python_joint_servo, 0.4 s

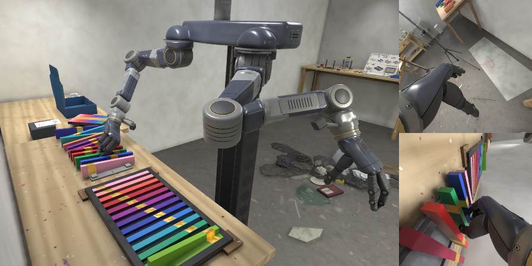R joints 74 78 -130 105 4 3 -3, 463 -199 894, 74 0 -67, 0 100 0, 8, tips 14 31 124, 15 63 125, 6 44 74, -10 40 66, -21 39 59. L joints 32 73 92 121 -42 -83 -63, 91 570 999, 4 -4 -100, -4 -100 4, 96, tips 15 12 123, 21 -106 124, 4 -106 125, -13 -107 122, -28 -104 102. Torso joints 636. Base. Camera 730 743 1371, -59 -71 -38, -78 62 3
right.servo_j([1.299, 1.356, -2.274, 1.826, 0.076, 0.050, -0.060])
right.gripper.move(0.008)
right.move_thumb(0.014, 0.031, 0.124)
right.move_index(0.015, 0.063, 0.125)
right.move_middle(0.006, 0.044, 0.074)
right.move_ring(-0.010, 0.040, 0.066)
right.move_little(-0.021, 0.039, 0.059)
left.servo_j([0.558, 1.269, 1.606, 2.112, -0.735, -1.457, -1.106])
left.gripper.move(0.096)
left.move_thumb(0.015, 0.012, 0.123)
left.move_index(0.021, -0.106, 0.124)
left.move_middle(0.004, -0.106, 0.125)
left.move_ring(-0.013, -0.107, 0.122)
left.move_little(-0.028, -0.104, 0.102)
torso.move(0.636)
base.move(0.000, 0.000, 0.000)

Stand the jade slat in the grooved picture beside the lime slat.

right.gripper.move(0.000)
right.move_thumb(0.015, 0.037, 0.124)
right.move_index(0.015, 0.057, 0.125)
right.move_middle(0.006, 0.044, 0.075)
